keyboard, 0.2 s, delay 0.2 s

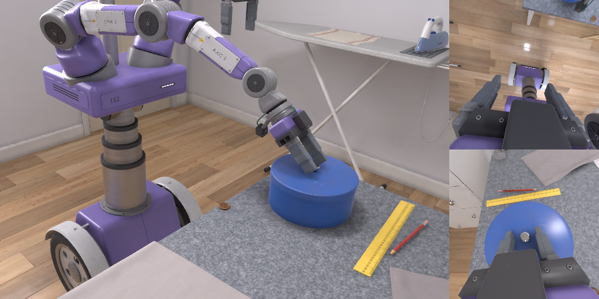R 227 441 824, 59 69 -41, -58 0 -82, 46. L 49 213 1176, 0 100 0, -66 0 -75, 94. Camera 551, 2 45 89, 100 -5 0

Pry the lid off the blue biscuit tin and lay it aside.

R> r2 x45
